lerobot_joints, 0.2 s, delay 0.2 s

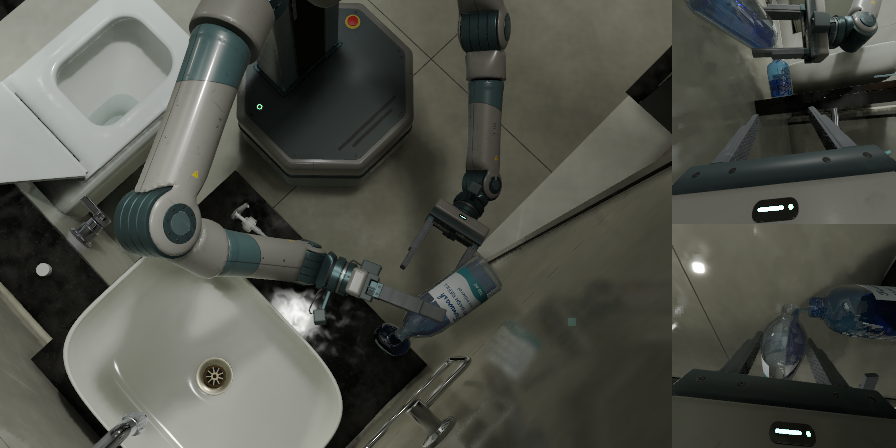R joints -66 119 17 112 -71 -59 77, 681 -381 1018, 91 40 6, 2 9 -100, 77. L joints 36 -7 -57 47 -25 41 -129, 624 -311 829, 21 -96 21, -98 -21 0, 90. Torso joints 700. Camera 589 -563 2257, -12 13 -98, 70 71 1
{"right_j1.pos": -66.0, "right_j2.pos": 118.7, "right_j3.pos": 17.3, "right_j4.pos": 111.6, "right_j5.pos": -71.3, "right_j6.pos": -58.5, "right_j7.pos": 77.3, "right_grip.pos": 60, "left_j1.pos": 36.3, "left_j2.pos": -7.4, "left_j3.pos": -56.8, "left_j4.pos": 47.5, "left_j5.pos": -25.4, "left_j6.pos": 40.6, "left_j7.pos": -128.5, "left_grip.pos": 70, "t1.pos": 700.4}

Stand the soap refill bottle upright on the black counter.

{"right_j1.pos": -66.1, "right_j2.pos": 118.7, "right_j3.pos": 17.4, "right_j4.pos": 111.6, "right_j5.pos": -71.4, "right_j6.pos": -58.8, "right_j7.pos": 77.4, "right_grip.pos": 52, "left_j1.pos": 36.3, "left_j2.pos": -7.4, "left_j3.pos": -56.8, "left_j4.pos": 47.5, "left_j5.pos": -25.4, "left_j6.pos": 40.6, "left_j7.pos": -128.5, "left_grip.pos": 70, "t1.pos": 700.5}
